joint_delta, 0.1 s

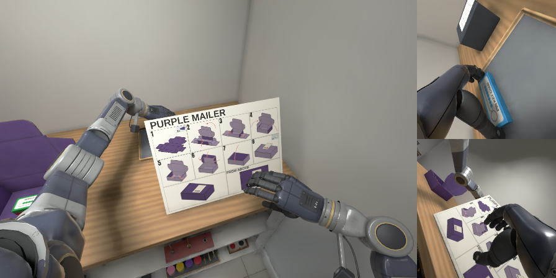R joints 97 30 -97 121 103 -62 -75, 368 -59 143, 37 65 -66, 2 70 71, 60, tips 15 10 124, 21 85 126, 4 85 125, -12 86 121, -27 87 109. L joints 34 71 -53 25 85 -63 -94, 708 366 23, 33 17 -93, -45 89 0, 96, tips 15 18 119, 21 -112 120, 4 -113 121, -13 -113 118, -28 -110 98. Torso joints 529. Base. Head 12 44. Camera 114 18 574, 70 15 -70, 21 -98 0

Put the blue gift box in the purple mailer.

R500500500500500500500499t500500500i500500500m500500500r500500500l500500500 L495495503490500507490500t500497502i500502502m500503502r500503502l500504503 B500500500
